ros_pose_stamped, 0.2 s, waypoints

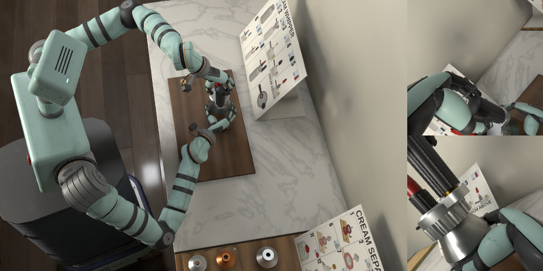R 577 -35 133, 31 95 -9, 95 -31 0, 74, tips 13 -4 105, 17 83 106, 4 83 105. L 561 -69 279, 2 0 -100, -94 33 -2, 36, tips 12 -15 104, 20 -63 105, 5 -64 106. Base. Camera 235 -810 1469, 16 45 -88, 92 -38 -3
right_pose: {position: {x: 0.5766, y: -0.0348, z: 0.1334}, orientation: {x: -0.598, y: -0.431, z: -0.547, w: 0.397}}
right_gripper: {position: 0.0742}
right_thumb: {thumb_x: 0.0127, thumb_y: -0.0038, thumb_z: 0.1045}
right_index: {index_x: 0.0174, index_y: 0.0834, index_z: 0.1056}
right_middle: {middle_x: 0.0037, middle_y: 0.0826, middle_z: 0.1055}
left_pose: {position: {x: 0.5610, y: -0.0686, z: 0.2792}, orientation: {x: -0.578, y: 0.816, z: -0.008, w: 0.010}}
left_gripper: {position: 0.0360}
left_thumb: {thumb_x: 0.0125, thumb_y: -0.0149, thumb_z: 0.1043}
left_index: {index_x: 0.0202, index_y: -0.0632, index_z: 0.1050}
left_middle: {middle_x: 0.0051, middle_y: -0.0637, middle_z: 0.1055}
base: {forward: 0.0000, left: 0.0000, turn_left: 0.000}

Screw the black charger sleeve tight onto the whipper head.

right_pose: {position: {x: 0.5770, y: -0.0352, z: 0.1332}, orientation: {x: -0.597, y: -0.435, z: -0.544, w: 0.397}}
right_gripper: {position: 0.0593}
right_thumb: {thumb_x: 0.0138, thumb_y: 0.0368, thumb_z: 0.1014}
right_index: {index_x: 0.0167, index_y: 0.0578, index_z: 0.1075}
right_middle: {middle_x: 0.0038, middle_y: 0.0676, middle_z: 0.1045}
left_pose: {position: {x: 0.5610, y: -0.0686, z: 0.2792}, orientation: {x: -0.755, y: 0.655, z: -0.004, w: 0.011}}
left_gripper: {position: 0.0370}
left_thumb: {thumb_x: 0.0124, thumb_y: -0.0151, thumb_z: 0.1043}
left_index: {index_x: 0.0201, index_y: -0.0635, index_z: 0.1050}
left_middle: {middle_x: 0.0051, middle_y: -0.0636, middle_z: 0.1055}
base: {forward: 0.0003, left: -0.0005, turn_left: 0.000}
